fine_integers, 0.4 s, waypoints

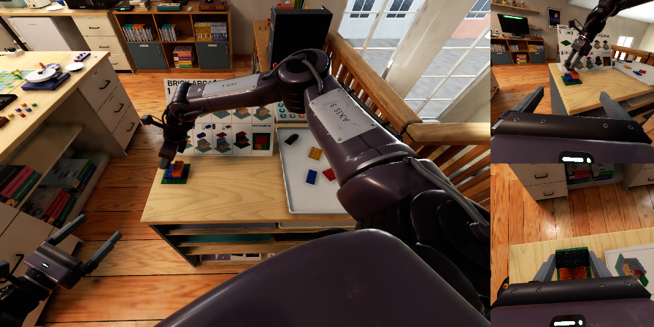R 646 -13 92, 26 42 -87, 85 -53 0, 62. L 462 201 129, 60 -78 -19, -79 -61 0, 110. Base. Head -31 51. Camera 122 -36 612, 54 -32 -78, -51 -86 0
64580,-1299,9216,-24582,-13675,-6521,6247,46177,20084,12913,18565,-9072,15337,11000,0,0,0,-5338,8919

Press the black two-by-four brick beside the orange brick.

64784,-954,8016,-24462,-13871,-6631,5249,46157,19971,12942,18635,-9052,15310,11000,-16,-24,-2,-5203,8919
